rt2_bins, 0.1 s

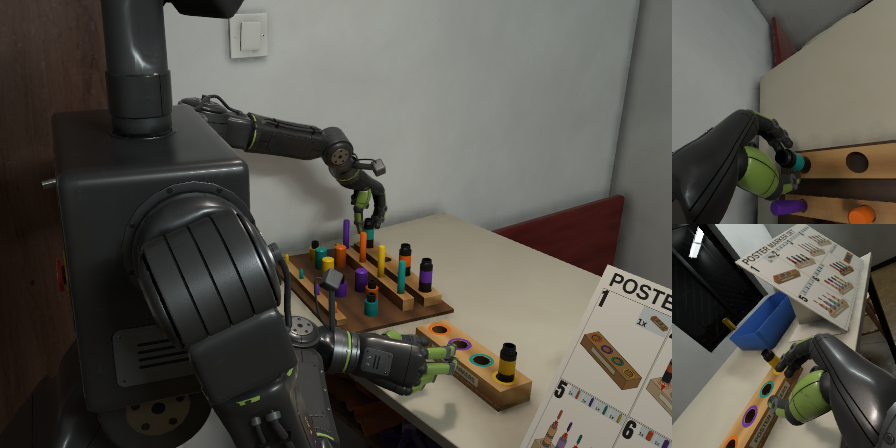R 431 67 849, 88 39 -28, 41 -91 1, 32, tips 15 23 124, 23 70 126, 6 71 125, -10 40 66, -21 39 60. L 556 597 839, 0 1 -100, -88 -47 0, 32, tips 15 -23 125, 24 -70 126, 7 -70 125, -10 -40 66, -21 -39 60. Base. Camera -63 -747 1405, 35 87 -36, 93 -37 2

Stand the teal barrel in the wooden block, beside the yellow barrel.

0 128 128 128 128 128 128 169 128 128 128 128 128 128 128 128 128 128 128 128 128 128 128 128 128 127 128 128 128 193 128 126 128 128 130 128 128 129 128 128 128 128 128 128 128 128 128 128
